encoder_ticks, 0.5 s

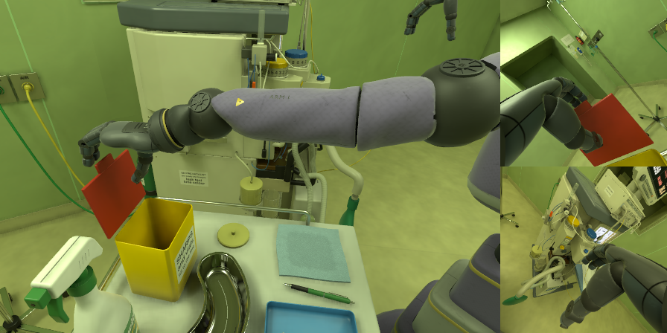R joints 104 9 -85 107 -113 98 -85, 414 33 1336, 0 0 -100, 100 0 0, 83, tips 17 -11 104, 26 92 107, 7 92 107. L joints 55 64 -54 39 30 -24 54, 522 808 1177, 31 36 -88, -58 -66 -47, 60, tips 17 -2 105, 26 -78 106, 7 -78 106. Torso joints 566. Camera 63 897 1459, 64 -53 -55, -62 -78 3
3226,2150,1083,3265,768,3160,1084,83,17,-11,104,26,92,107,7,92,107,2674,2780,1436,2488,2388,1773,2664,60,17,-2,105,26,-78,106,7,-78,106,566

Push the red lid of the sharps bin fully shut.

3226,2151,1083,3265,768,3160,1084,83,17,-11,104,26,92,107,7,92,107,2390,2952,1500,2851,2204,1657,3050,60,17,-1,105,26,-78,106,7,-78,106,566
